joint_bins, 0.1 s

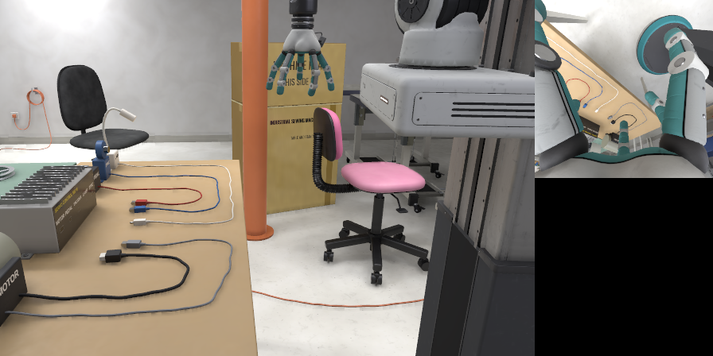R joints 61 16 119 0 44 -151, 279 -392 324, 0 0 -100, 0 100 0, 154, tips 0 -118 127, 85 -28 147, 27 38 152, -53 73 147, -85 -28 147. Torso joints 863. Camera 310 774 452, 5 -95 -32, -100 -5 1

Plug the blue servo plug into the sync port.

128 128 128 128 128 128 234 128 128 128 128 128 128 126 125 127 128 128 128 128 128 128 128
